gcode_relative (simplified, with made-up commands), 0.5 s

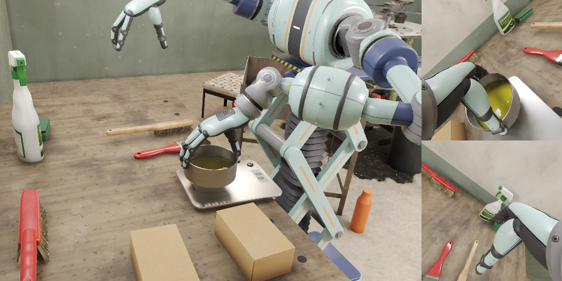R 598 23 282, 0 0 -100, 100 0 0, 96, tips 15 -12 123, 21 106 124, 4 106 125, -13 107 122. L 506 284 80, 6 0 -100, -98 18 -6, 96, tips 15 15 121, 22 -112 119, 4 -112 124, -13 -111 120. Camera 858 1012 532, -39 -81 -45, -91 40 7

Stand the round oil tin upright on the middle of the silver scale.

T2 G91 G1 X-42.2 Y-0.6 Z-9.5 A0.1 B-0.3 C-4.0 S96.0
